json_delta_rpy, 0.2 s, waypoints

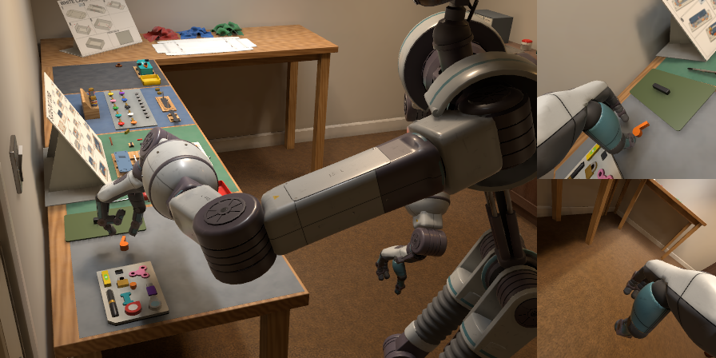R 74 -415 515, 0 -1 -100, 50 -86 1, 60, tips 21 18 153, 30 98 155, 6 98 154. L 810 -12 912, 0 2 -100, -99 -11 0, 16, tips 22 -33 153, 23 -83 155, 8 -54 93. Base. Camera 362 1173 1676, 7 -89 -45, -100 -9 2

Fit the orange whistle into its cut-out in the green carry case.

{"right": {"position": {"x": 0.0, "y": -0.2, "z": -0.1}, "thumb": {"thumb_x": 0.6, "thumb_y": -0.4, "thumb_z": 0.0}, "index": {"index_x": 0.0, "index_y": 0.2, "index_z": 0.0}, "middle": {"middle_x": 0.0, "middle_y": 0.2, "middle_z": 0.0}}, "left": {"position": {"x": 2.8, "y": -5.1, "z": -26.0}, "rotation": {"roll": 0.1, "pitch": 0.1, "yaw": 0.5}, "thumb": {"thumb_x": 0.1, "thumb_y": 0.0, "thumb_z": 0.1}, "index": {"index_x": -0.1, "index_y": -0.3, "index_z": 0.0}, "middle": {"middle_x": -0.1, "middle_y": 0.0, "middle_z": 0.1}}, "base": {"forward": 0.1, "left": 0.2, "turn_left": 0.0}}
